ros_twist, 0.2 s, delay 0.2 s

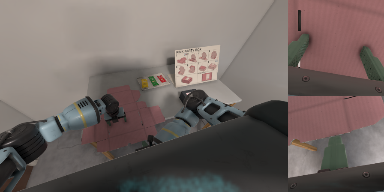R 292 -78 803, 68 -1 -73, -1 -100 0, 0. L 474 48 795, 1 0 -100, -2 -100 0, 90. Base. Head -17 49. Camera 117 -23 1415, 63 -20 -75, -30 -96 0

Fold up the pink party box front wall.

right_twist: {linear: {x: 0.072, y: 0.002, z: 0.064}, angular: {x: 0.00, y: 0.00, z: 0.00}}
right_gripper: {position: 0.000}
left_twist: {linear: {x: 0.000, y: 0.000, z: 0.000}, angular: {x: 0.00, y: 0.00, z: 0.00}}
left_gripper: {position: 0.090}
cmd_vel: {linear: {x: 0.000, y: 0.000}, angular: {z: 0.00}}
head: {pan: 0.00, tilt: 0.00}
